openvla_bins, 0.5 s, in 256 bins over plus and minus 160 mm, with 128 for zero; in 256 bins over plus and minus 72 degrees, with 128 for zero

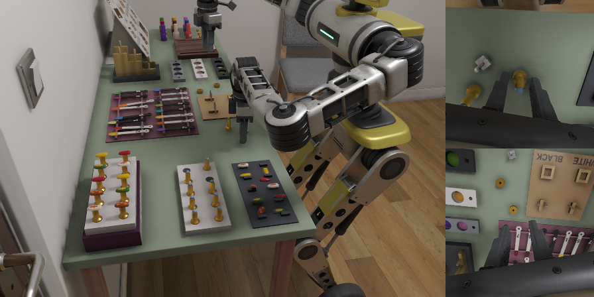R -51 -352 1295, -2 82 57, 49 51 -71, 27. L 61 -43 1121, 0 82 57, -1 57 -82, 30. Base. Camera 636, 1 -82 -57

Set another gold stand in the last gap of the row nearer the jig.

128 128 128 128 128 128 63 128 128 128 128 128 128 1 128 128 128
